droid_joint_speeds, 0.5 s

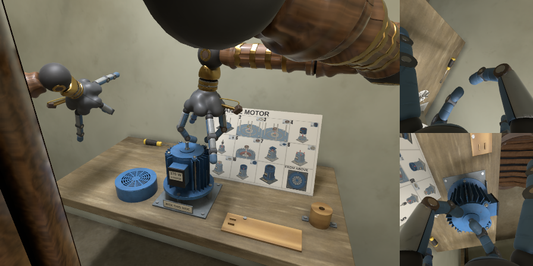R joints 38 77 -97 118 79 -83 -44, 545 -34 223, -3 13 -99, -58 81 13, 24, tips 0 -22 163, 146 0 157, 0 22 163, -146 0 157. L joints 97 60 -111 146 5 -81 -49, 581 409 290, 78 26 -57, -6 94 34, 24, tips 0 22 163, 144 0 160, 0 -22 163, -146 0 157. Torso joints 418. Base. Camera -138 -316 569, 85 35 -39, 37 -93 -2

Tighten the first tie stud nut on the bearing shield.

[-0.03, 0.07, -0.03, -0.19, 0.14, 0.12, -1.79, 0.88, 0.000, 0.000, 0.000, 0.000, 0.000, 0.000, 0.000, 0.000, 0.000, 0.000, 0.000, 0.000, 0.00, 0.00, 0.01, 0.00, 0.01, 0.00, 0.00, 0.87, 0.000, 0.000, 0.000, 0.000, 0.000, 0.000, 0.000, 0.000, 0.000, 0.000, 0.000, 0.000, -0.002, 0.000, 0.000, 0.000]
